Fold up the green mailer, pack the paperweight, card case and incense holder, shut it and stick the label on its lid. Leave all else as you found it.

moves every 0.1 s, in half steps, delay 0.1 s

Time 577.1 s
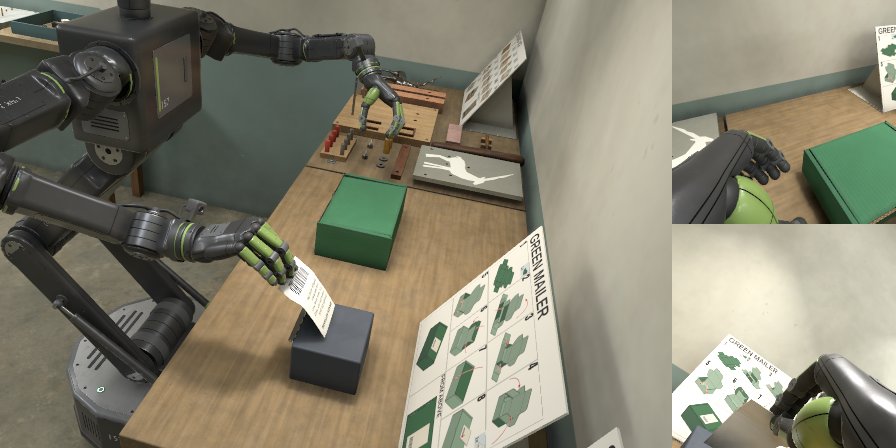C533 R493628416582553480551415488000t515541624i521551626m505552625r488546620l472549609e375589413 L536629562480582446406500534050t515485624i521421625m504421625r488420622l473418609e474611652

hold
hold
hold
R515494543500496500500t501514495m500494497 Lt500494500i500506500m500506500r500506500l500505500
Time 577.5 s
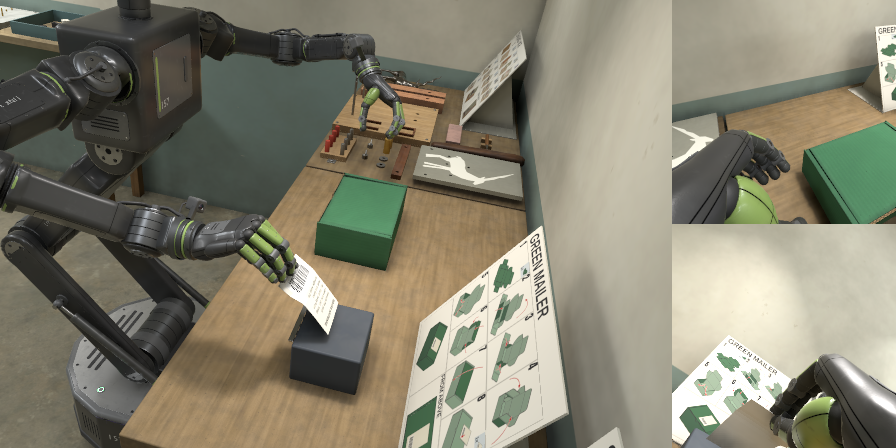C533 R493628416583553480551415488000t515541624i521551626m505552625r488546620l472549609e375589413 L536629562480582446406500534050t515485624i521421625m504421625r488420622l473418609e474611652

R533490586500492500500 Lt500488500i500512500m500512500r500512500l500512500
R542490602500492500500 Li500512500m500512500r500512500l500511500
R541490600500492500500 Lt500490500i500510500m500510500l500511500
R539490598500492500500e561544495 Lt500497500i500505500m500505500r500506500l500505500
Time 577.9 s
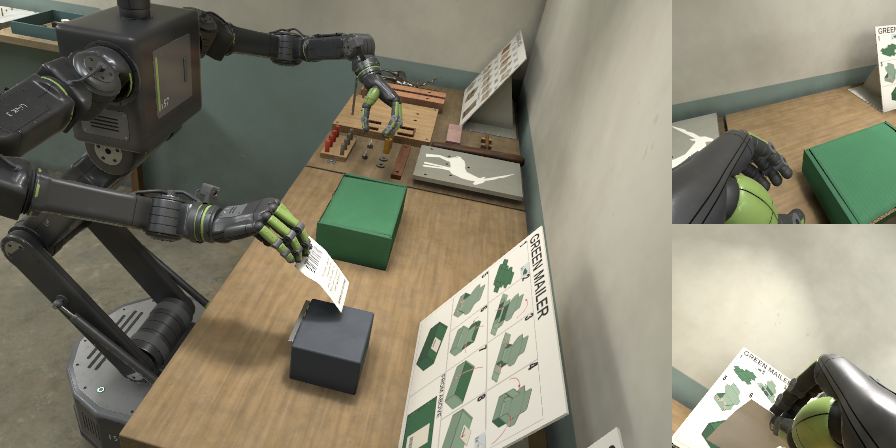C533 R500627433583553484552415490000t515541624i521551626m504552625r488546620l472549609e385598412 L536629562480582446406500534027t515475624i521433625m504433625r488432622l473429609e474611652

R537488599498492499500e572542500 Lt500497500i500503500m500503500l500504500
R537488599498492499500
R537492599500494500500 Lt501491498i500505499m500503499
R534494602500498500500 Lt500497500i500502500m500501500
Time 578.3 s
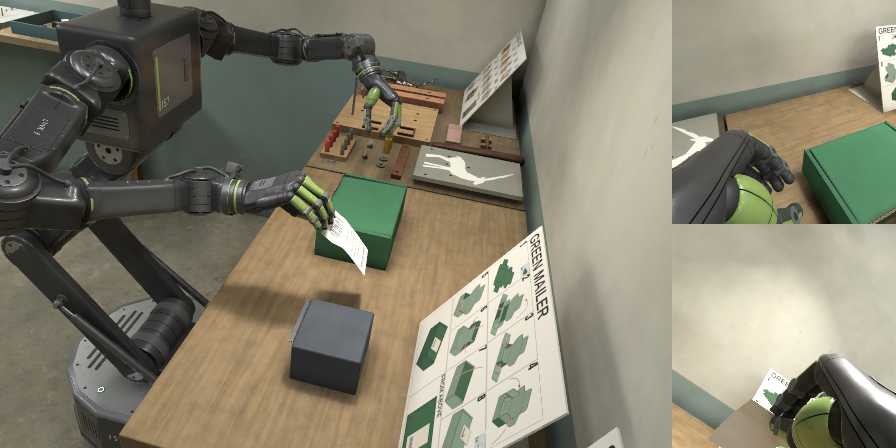C533 R508625452584553488552415493000t515541624i521551626m504552625r488546620l472549609e397605412 L536629562480582446406500534019t515471624i521437625m504437625r488436622l472434609e474611652

R532498602500504500500e605554532 Lt500492498i500504499m500502499
R529502603500508500500e613556548 Lt499503501i500498501m500499501
R525504605500510500500e616560568 L499498494501502498500
R525504605500512500500e612558580 L501502461514510495500
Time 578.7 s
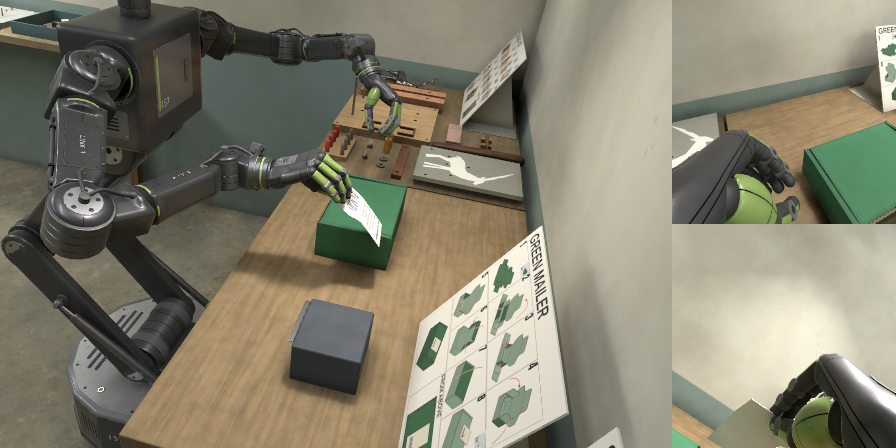C533 R516625475584553487552415492000t515541624i521551626m504552625r488546620l472549609e420617419 L536629562480582446406500534010t515465623i521440625m504439625r488437622l473435609e473611652

R525504605500512500500e606552592 L503508425526518492500i500499500m500499500
R526506603500512500500e596544603 L504510406531520488500
R525508595500512500500e580536601 L504510404531520488500
R513520559 L501508407531520488500
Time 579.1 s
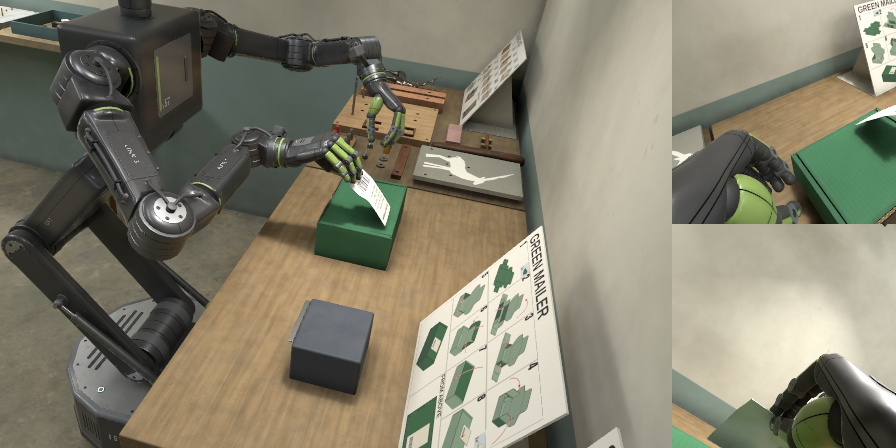C533 R523627501582553478551415486000t515541624i521551626m504552625r488546620l472549609e447631445 L537631547481592465411499546017t515469624i521438626m504437626r488437622l473435609e487610634

R499532522 L500510408531522488500
R484536501 L501510404531522488500
R477536501 L501512404531520488500e533468390
R476536502 L496516410524516491500
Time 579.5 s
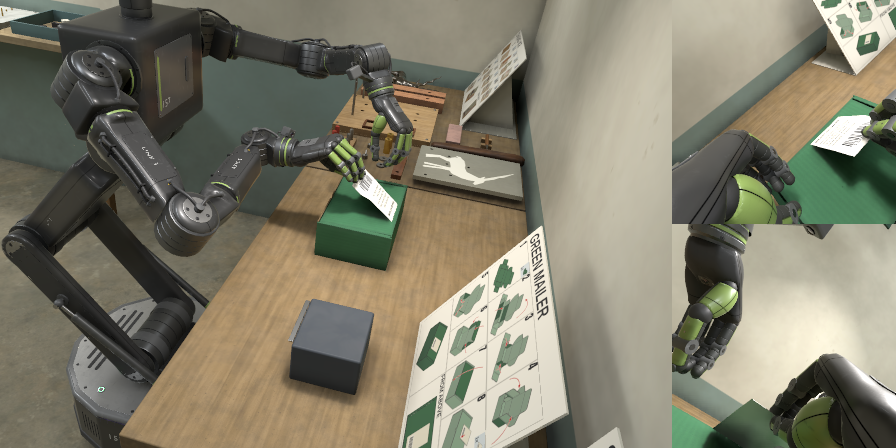C533 R523633506581553476551415485000t515541624i521551626m504552625r488546620l472549609e447634448 L538634530484598488418494557017t515469624i521438626m504437626r488437622l473435609e495607617

R476536505 L490520416518510493500
R480538507e490516503 L480528419
R484534505e493512502 L477532426501502498500
R490522503 L482536457
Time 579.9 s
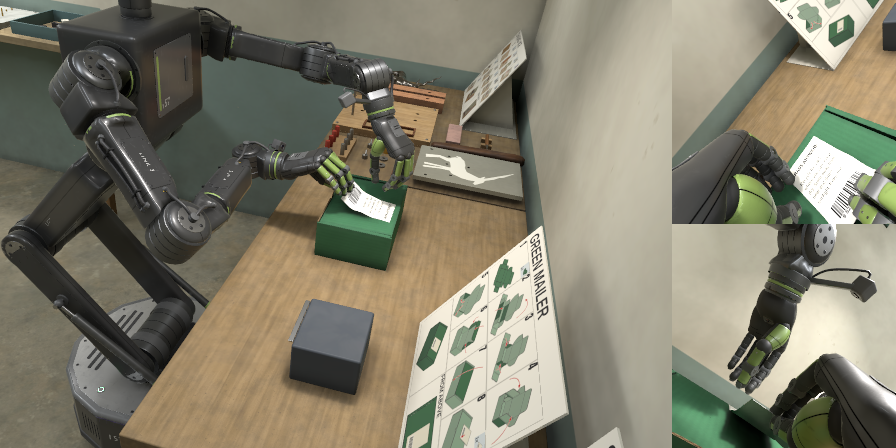C533 R519642507581553477551415485000t515541624i521551626m504552625r488546620l472549609e443638448 L537639511488599503423489563017t515469624i521438626m504437626r488437622l473435609e498604596

L489536487
R497500500 L496528502
L498516503
L498514503
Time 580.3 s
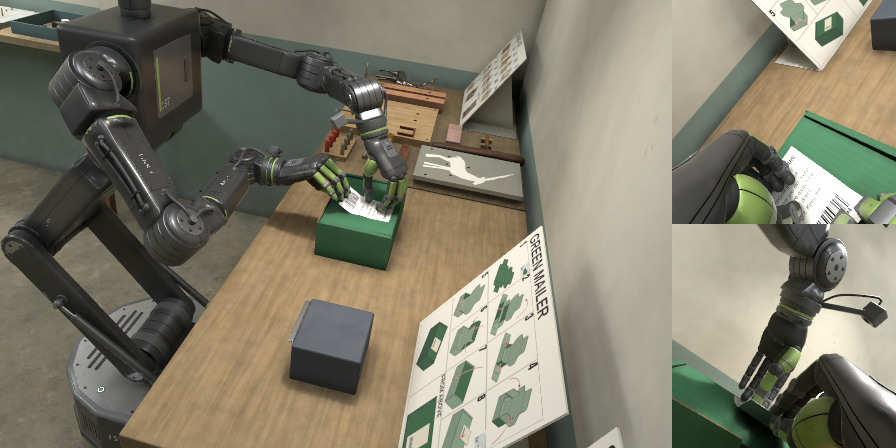C533 R517645507581553477551415486000t515540624i521551625m504552625r487547620l472549609e443640449 L535647505489599502423490563016t515469624i521438625m504438625r488437622l473435609e497608592

L496518502
Li500498500
Lm500497502
Lt501500500i501497501m500496502
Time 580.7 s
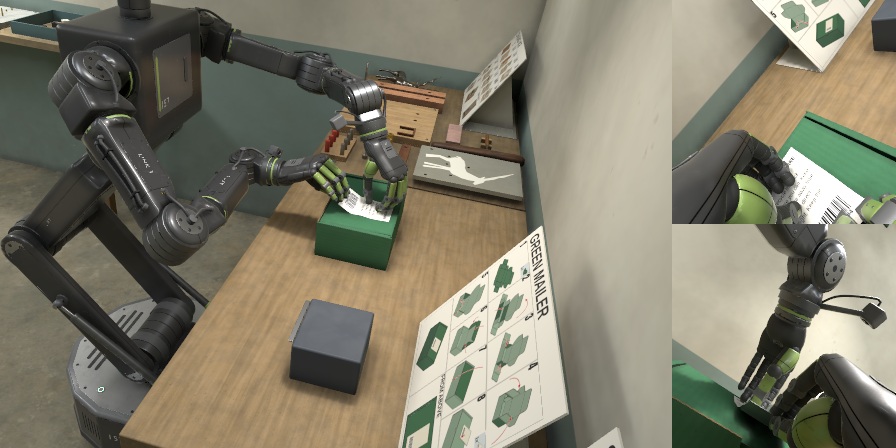C533 R517645507581553477551415486000t515540624i521551625m504552625r487547621l472549609e443640448 L535647505490599502423491563015t515469624i521439625m504440624r488437622l473435609e497609592

hold
Li501496501m500495502
Rr501498499
R500498500 L495516504i500495502m499494503
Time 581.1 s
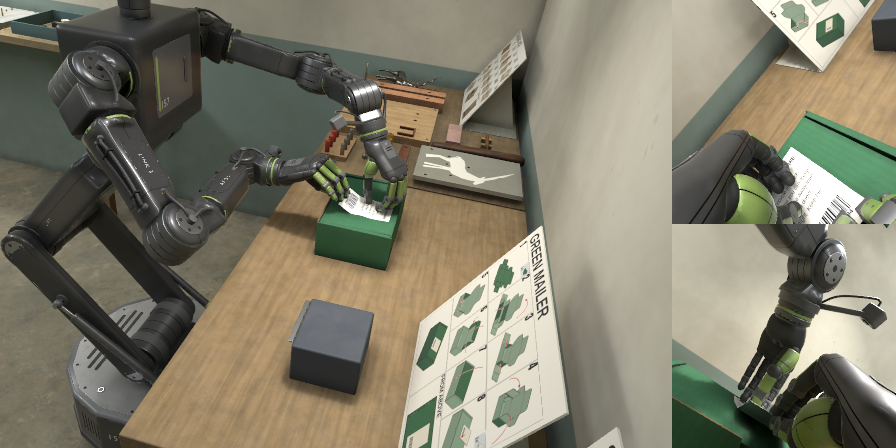C533 R517645507581553477551415486000t515540624i521551625m504551625r487547621l472549609e443640448 L535647505490599502423491563015t515469624i521439625m504440624r488437622l473435609e497609592

R501498498
Lm499493503
Li501495502
Lm500493503
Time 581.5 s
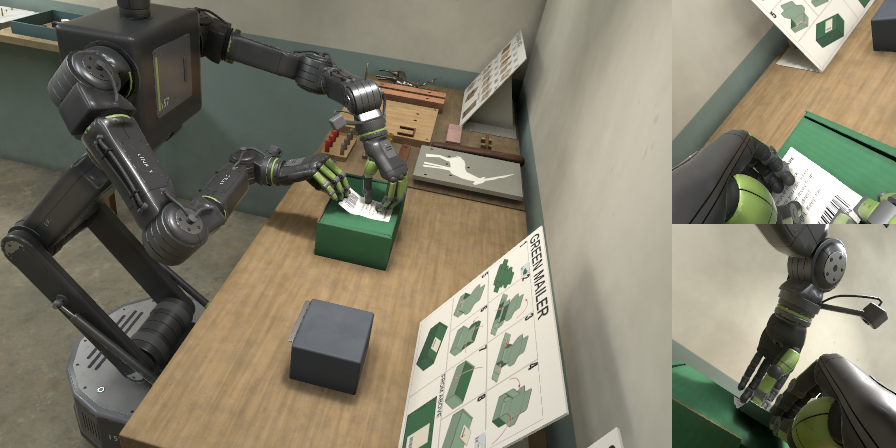C533 R517645507581553477551415486000t515540624i521551625m504551625r488547620l472549609e443639448 L535647505490599501423491563016t515469624i521439625m504439624r488437622l473435609e497609592

Li501494501
Rt501507498i500495499m500497499r500499500 Li501494501m500493503
Rt500499500i500499500m500499500r500499500
Rt500498500i500502500m500502500r500502500l500502500 Li501494502m500492504
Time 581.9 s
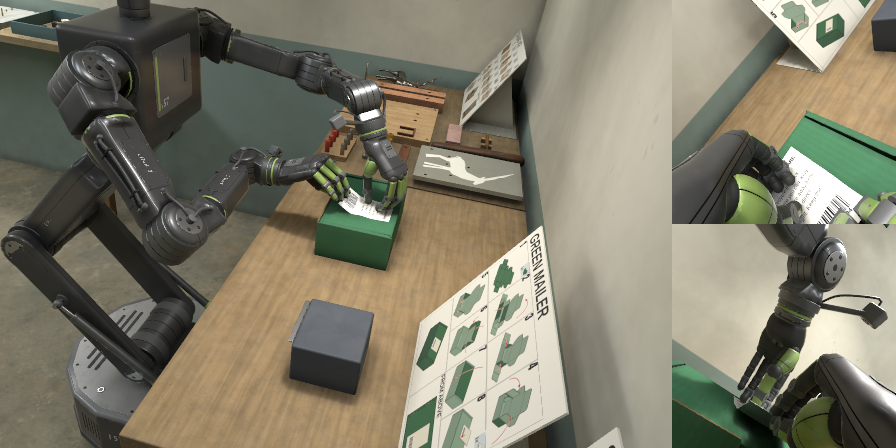C533 R517644507581553477551415486000t515540624i521551626m504552625r488547620l472549609e443639448 L535647505490599501423491563016t515469624i521438625m504438624r488437622l473435609e497609592

Rt500496500i500507501m500505500r500504500l500505500
Rt500490500i500513500m500512500r499517502l499511500 Li501493502
Rt499488500i500514501m500511500r500512501l499514500
Rt499489499i500507499r500508500l500509500 Lm499491504
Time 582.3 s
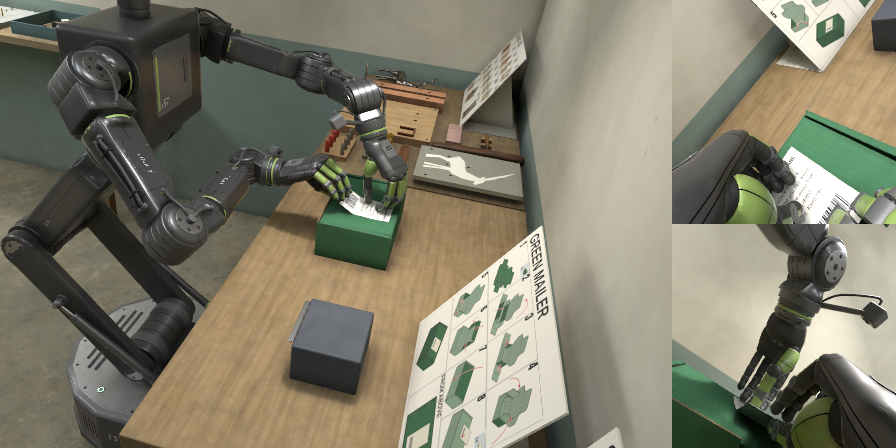C533 R517645507581553477551415486008t516535624i521557626m504557625r487554621l472554609e443639448 L535647505490599502423491563016t515469624i521438625m504438625r488437622l473435609e497608592

Rt499493499r500505500l500507500
Rr500504500l501504500 Li501492502
hold
Rt499499500 Lm500490504
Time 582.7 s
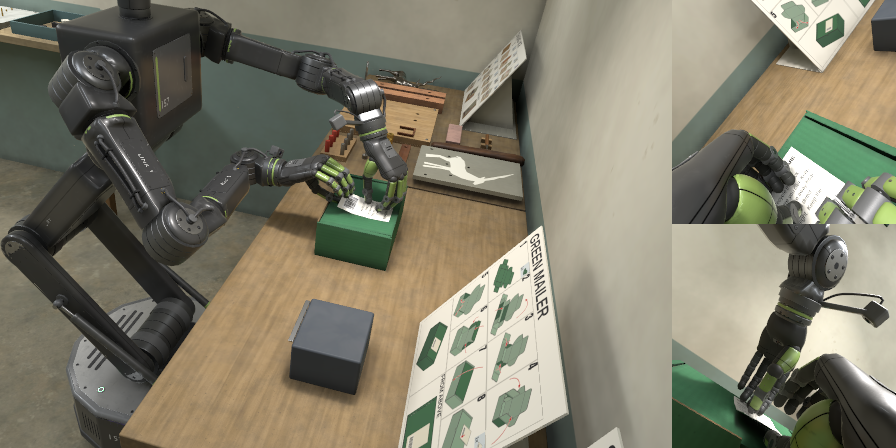C533 R518645507581553476551415485024t515525624i521564625m504564625r487564622l472566609e443639448 L535647505490599502423491563016t515469624i521438625m504438625r488437622l473435609e497608592

L498518503
R497498500t499500501 Li500491502
R500494500
R492490501t500503501 Lm499490504
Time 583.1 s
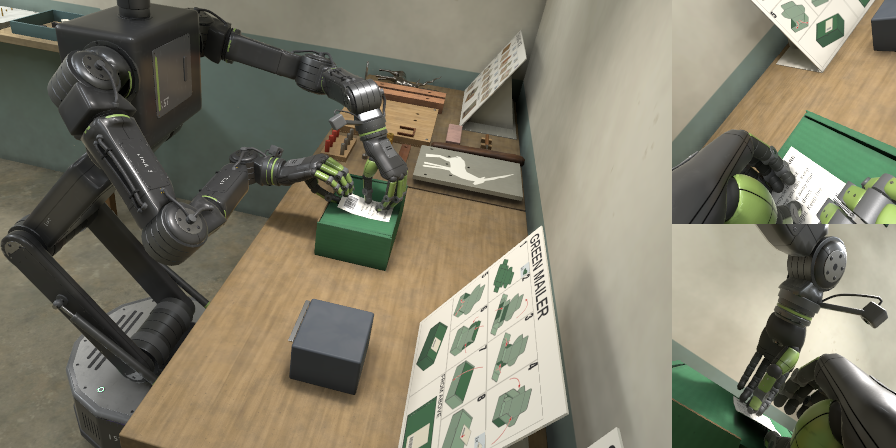C533 R517644507581553477551415486025t514524624i521564625m504564625r488565621l472567609e443639448 L535647506490599502423491563017t515469624i521438625m504438625r488437622l473435609e497609592

R475490507t501505500
R463494510 Lm500489505
R460494510e495506504 Li501491501
R464490496t500501500e493498492
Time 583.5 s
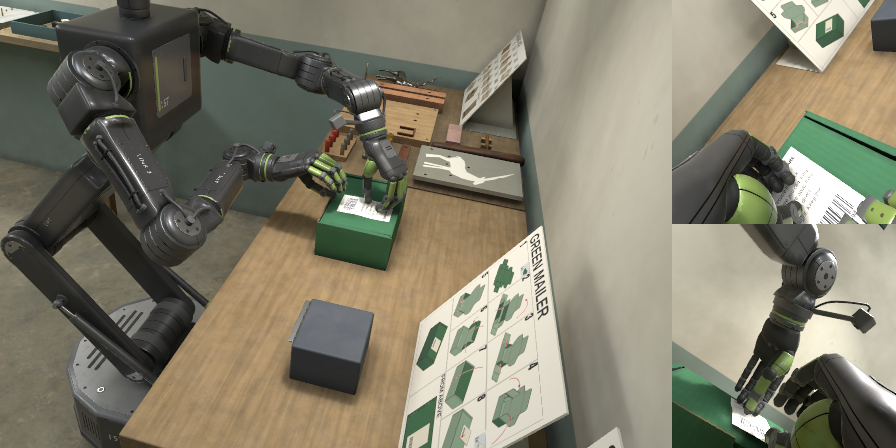C533 R513643508582553477551415486021t515528624i521564625m504564625r488565621l472567609e442641449 L535647505490599502423491563017t515469624i521438626m504438625r488437622l473435609e497608592

R470480473
R482476454504498505500
R497476440510492517500
R508476432514486525500e458436415 Li500495501
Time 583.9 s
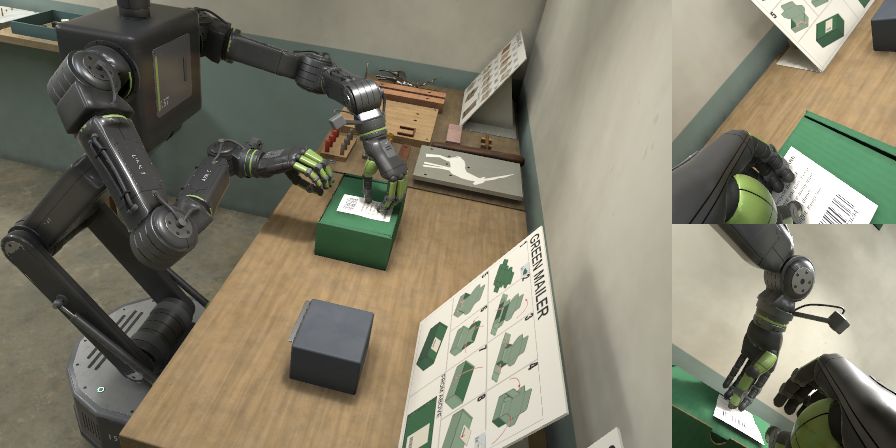C533 R506639503581555478552416485020t515529624i521564625m504564625r488565621l472567609e438639443 L535647506490599502423491563018t515469624i521435625m504438625r488437622l473435609e497608592

R510476428516482529500e449418411 Lm500488505
R512476429519482531500 Li500496502
R512476429519482531500
R513476428519482531500 Li500497501
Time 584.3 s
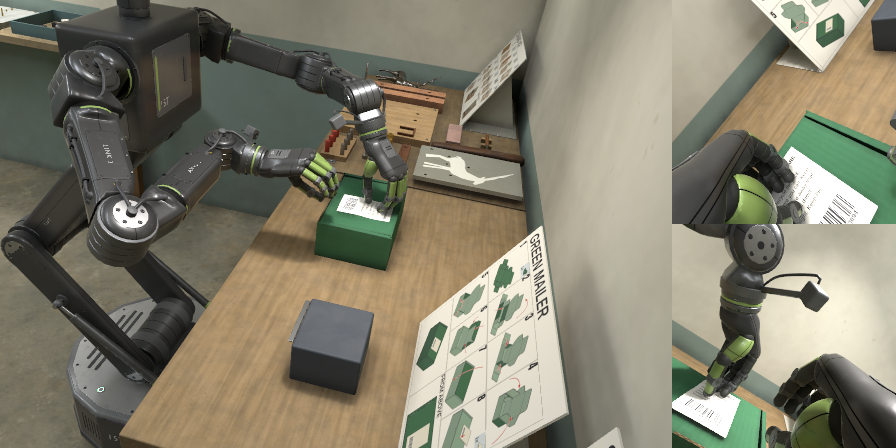C533 R508635489569572494571431483020t515529624i521564625m504565625r488565621l472567609e427623425 L535647505490599502423491563018t515469624i521435625m504438625r488437622l473435609e497608592

R513476428518484533500
R514476426518486533500 Lm500487504
R514476423520488534500 Li500497501
R515476422518490536500 Li500498501
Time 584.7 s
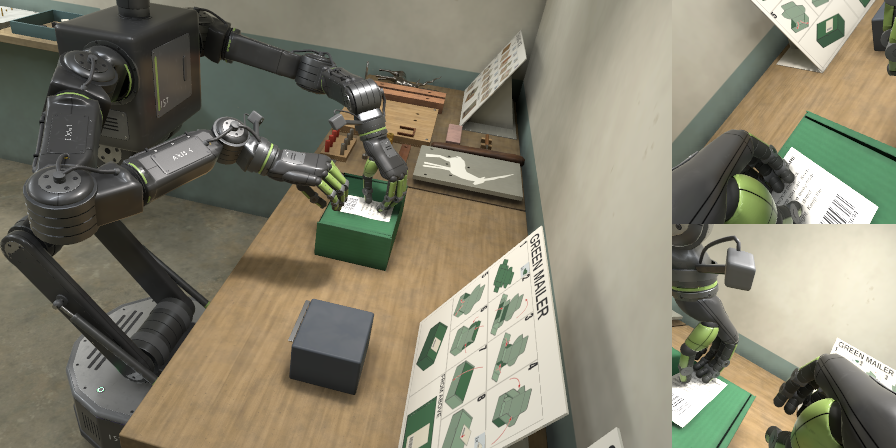C533 R510631473549586513587453485020t515529624i521564625m504565625r488565621l472567609e413606414 L535647505490600502423491563018t515469624i521436626m504438625r488437622l473435609e497608592

R515476422518492536500
R510482443514494528500
R503490475 Li500498500
Li500498500
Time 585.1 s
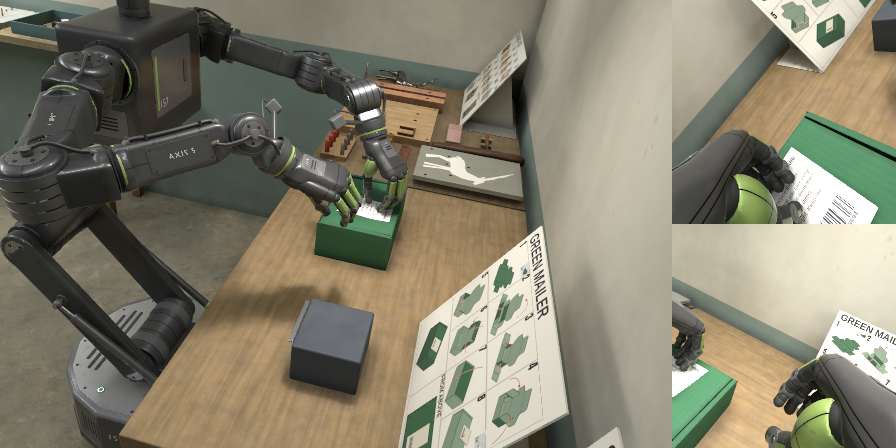C533 R512626456525593527597479486020t515529624i521564625m504565625r488565621l472567609e409598412 L535647505490600502423491563018t515469624i521436626m504438625r488437622l473435609e497608592

R499500504500500500500 Lm499486504
Li501499501
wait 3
R502500504 Li500499500
Lm500487504
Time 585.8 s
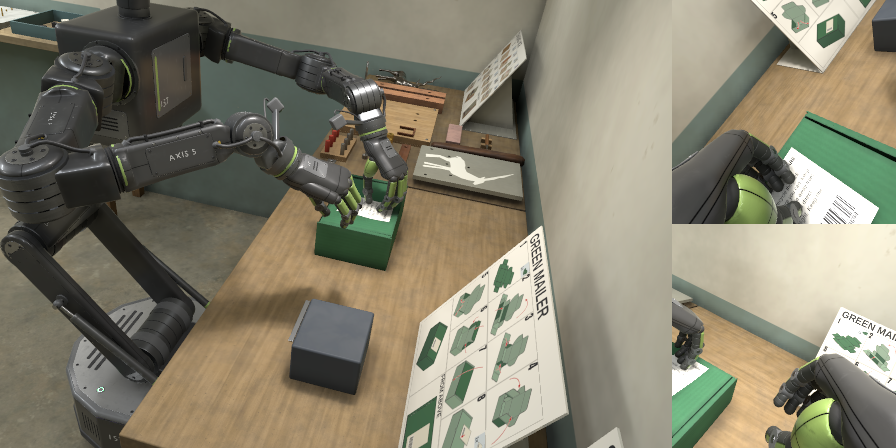C533 R512626457524593528597479486020t515529624i521564625m504565625r488565621l472567609e409598413 L535647505490600502423491563018t515469624i521437626m504437625r488437622l473435609e497608592

R500500503
Li501500500
hold
L494518505
L477514508
L461510513i499500500
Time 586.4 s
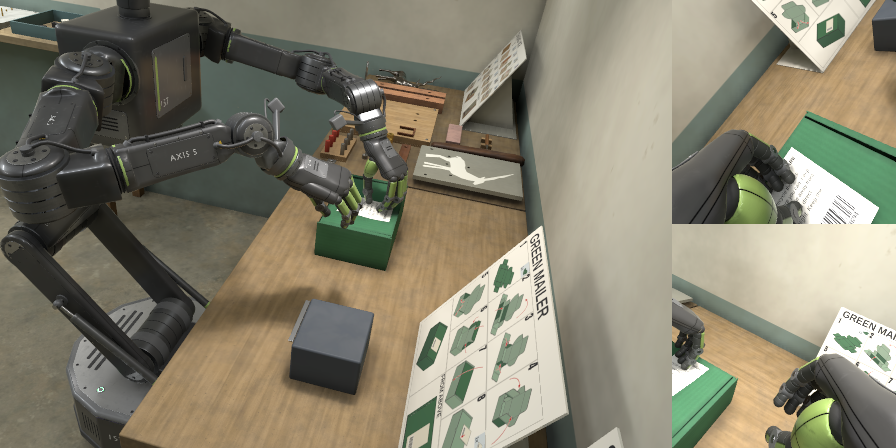C533 R512626457524593528597479486020t515529624i521564625m504565625r488565621l472567609e409598413 L534647506490600502423491563019t515469624i522436626m504435625r488437622l473435609e497608593

L449510515i499501500m500492504
L448510517m500497503
L448510517m501502502
L447510518m501506501
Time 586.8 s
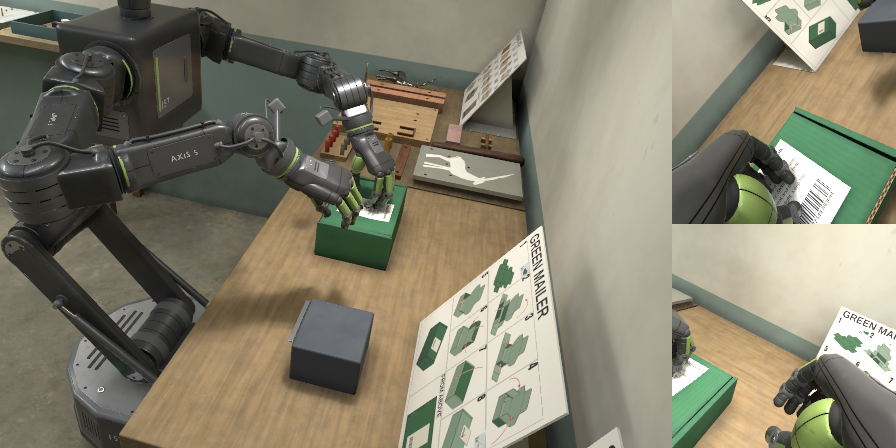C533 R512626457524593528597479486020t515529624i521564625m504565625r488565621l472567609e409598412 L526646508491600502423492563024t515469624i521437626m503424629r488437622l473435609e497610598

L447510518m501509500
L452506515502502504500m500508499
L462504502m500507498
L472502487m500505498
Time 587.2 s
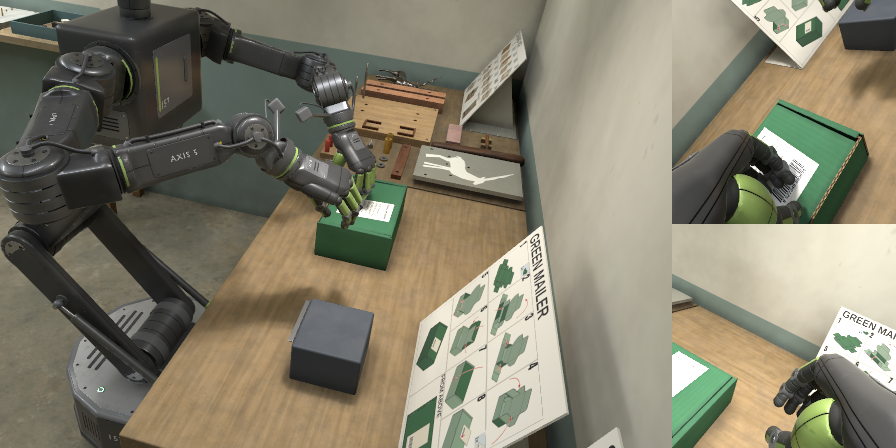C533 R512626457524593528597479486020t515529624i521564625m504565625r488565621l472567609e409598412 L516647510490599502424491564019t515469624i521437626m504434628r488437622l473435609e496612600

L491500478m500503498
L513500479m500501499
L528502486
L537504490m500499500
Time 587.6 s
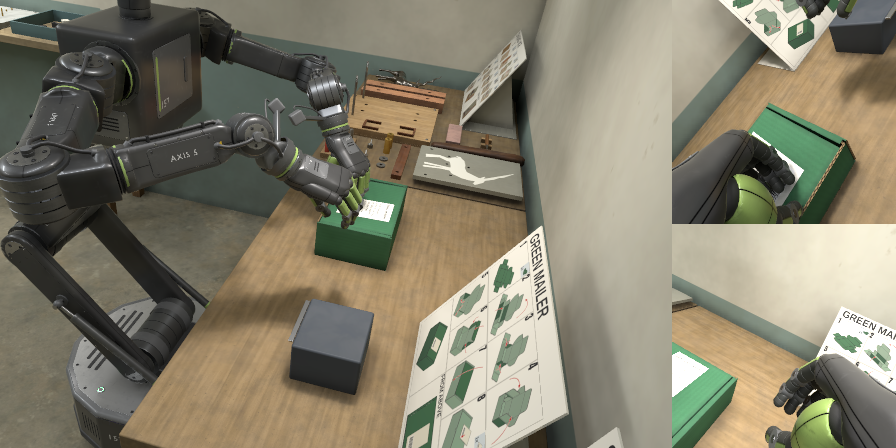C533 R512626457524593528597479486020t515529624i521564625m504565625r488565621l472567609e409598413 L515647506489599503424490564017t515469624i521437626m504438626r488437622l473435609e496612596

L543504492
L543504492m500496501
L545504493i500496501
L543504492m500495502
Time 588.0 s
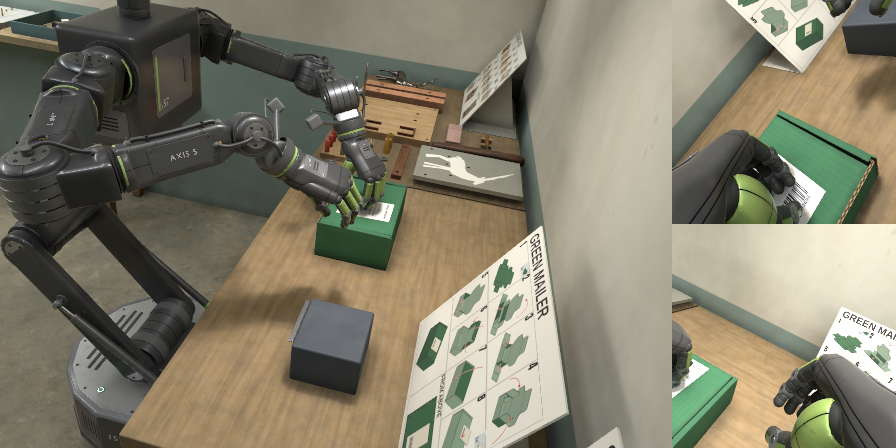C533 R512626457524593528597479486020t515529624i521564625m504565625r488565621l472567609e409598413 L525647503489599503424490564014t515469624i521441625m504440624r488437622l473435609e496610591

L545504493i500494501m500494502
L541506495i501493501
L526506499m500494503
Li501493502m499493503
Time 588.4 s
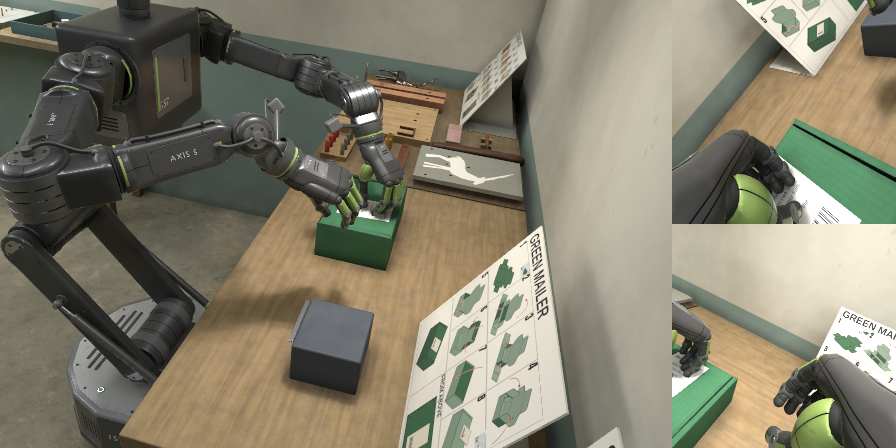C533 R512626457524593528597479486020t515529624i521564625m504565625r488565621l472567609e409598413 L534647501489599503424490564015t515469624i521439624m504440624r488437622l473435609e496609587

hold
Lm499492503
L499494504t500506500i500487502m500486503r500493500l500494500
L499466514499498502500t500511500i500479501m500479502r500490500l500490500
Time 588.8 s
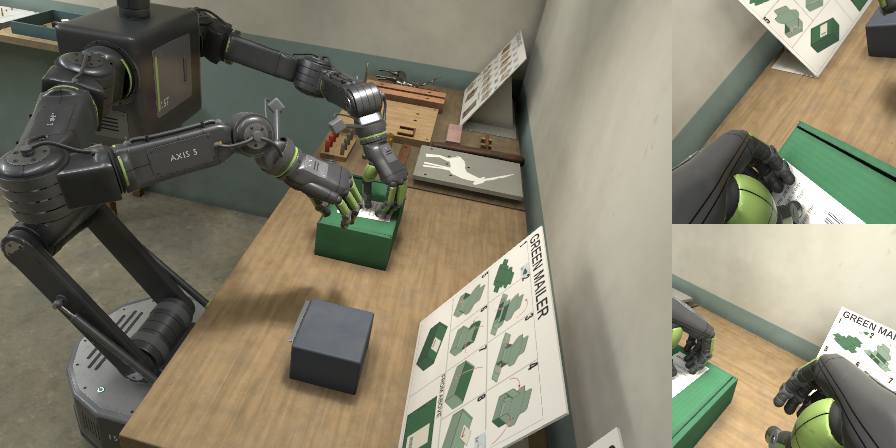C533 R512626457524593528597479486020t515529624i521564625m504565625r488565621l472567609e409598413 L534646501489599503424490564022t515471624i521434626m504435625r488435622l472433609e496609587

L499442532497496500500i500484500m500480501r500490500l500490500
L495444564493494500500i500498499m500496499
L492464596489490502500i500505499m500505499
L493474611489488502500t500501500i500506500m500508499
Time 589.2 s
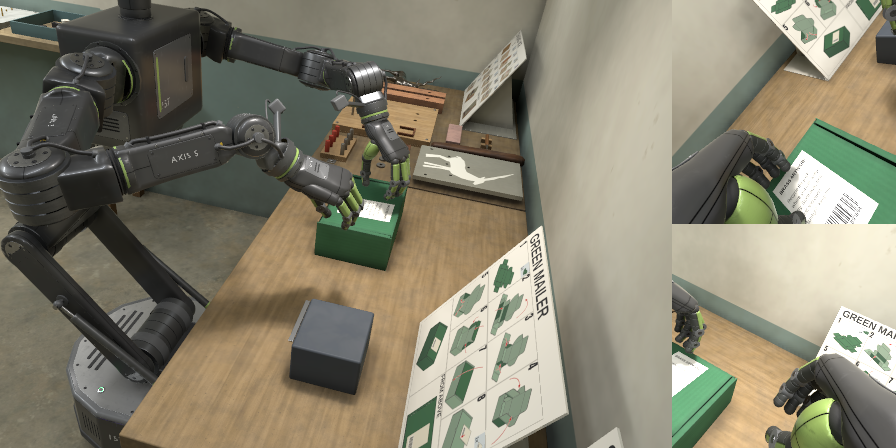C533 R512626457524593528597479486020t515529624i521564625m504565625r488565621l472567609e409598412 L534637510489599499421492561045t515480624i521421626m504419626r488425622l472424609e497606594

L496476611489488502500e485502608
L495476608489488505500
L494478607489488505500
L492478608489488502500
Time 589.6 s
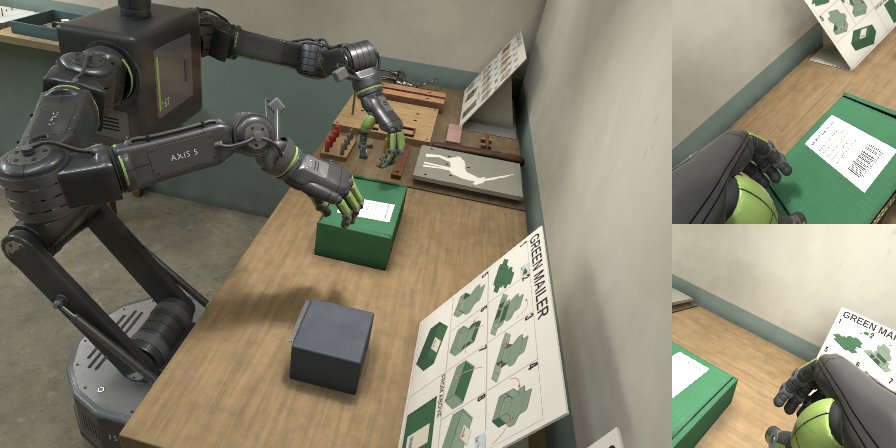C533 R512626457524593528597479486020t515529624i521564625m504565625r488565621l472567609e409598412 L533632534488599489416496554040t515480624i521426626m504425625r488425622l472423609e494608619

L492476608489488502500
L492476608489490502500
L493478601490490503500
L497486562493494502500
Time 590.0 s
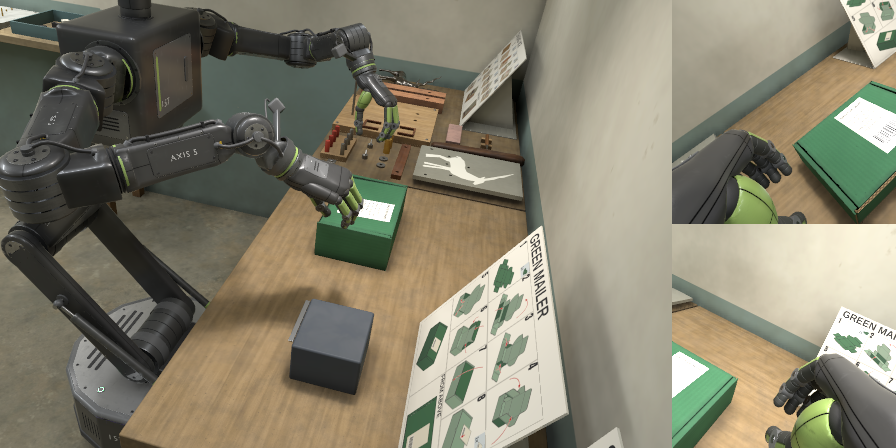C533 R512626457524593528597479486020t515529624i521564625m504565625r488565621l472567609e409598412 L531628557488597479412500547040t515480624i521426626m504425625r488425622l472423609e484608640

L499494522
hold
hold
hold
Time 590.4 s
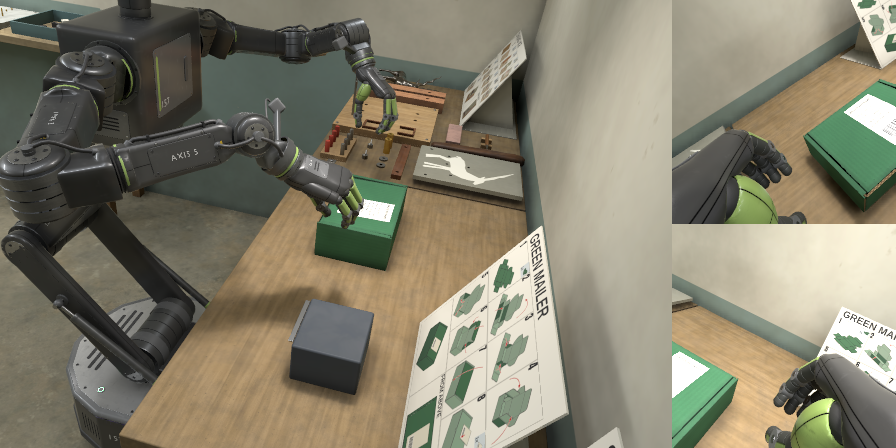C533 R512626457524593528597479486020t515529624i521564625m504565625r488565621l472567609e409598413 L531627562488596477411500545040t515480624i521426626m504425625r488425622l472423609e480607647

L497498500
hold
hold
hold
